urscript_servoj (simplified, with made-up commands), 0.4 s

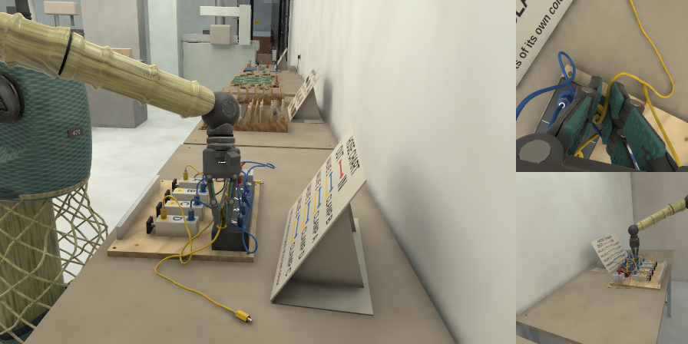R joints 120 34 50 96 -83 -75 115, 830 -236 101, 15 -27 -95, -87 -49 0, 12. Torso joints 583. Base. Camera 1201 -1002 501, -33 88 -33, 93 36 3
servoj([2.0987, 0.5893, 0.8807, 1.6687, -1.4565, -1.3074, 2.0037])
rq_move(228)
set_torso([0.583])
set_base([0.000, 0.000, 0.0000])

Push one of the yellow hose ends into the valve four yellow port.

servoj([2.0840, 0.5906, 0.8831, 1.6677, -1.4667, -1.3002, 2.0097])
rq_move(239)
set_torso([0.582])
set_base([0.000, 0.000, -0.0003])
